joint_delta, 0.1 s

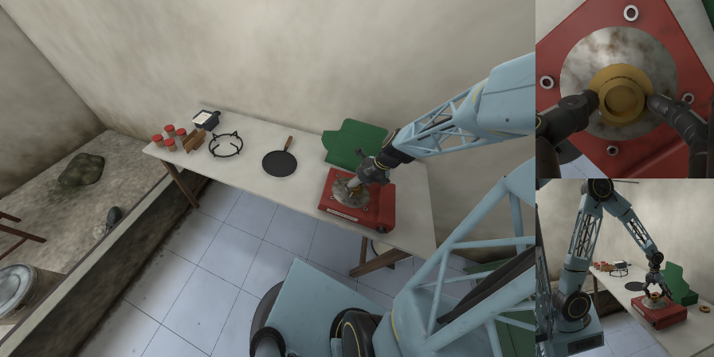R joints -22 15 -13 127 18 31 29, 578 126 122, 14 12 -98, 83 -56 5, 51, tips 0 -39 175, 30 103 173, 0 35 179, -30 106 172. Torso joints 432. Base. Camera 5 240 757, 52 30 -80, 50 -87 0

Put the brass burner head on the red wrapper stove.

R503505503502505494495485t500532490i500505496m500452478r500501499 B500500500
